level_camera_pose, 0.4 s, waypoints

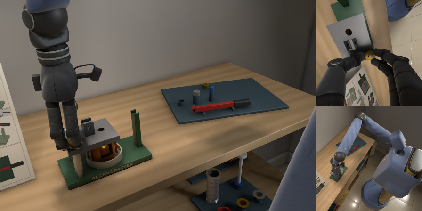R -208 357 551, 0 100 0, 17 0 -99, 16, tips 0 -22 176, 15 19 178, -15 15 177. Camera 481, -2 46 89, 100 4 0
R448589388500600500517500401016t500500500i500500500m500500500

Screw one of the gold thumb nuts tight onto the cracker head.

R448589387500600500552500414024t500497500i500504500m500504500
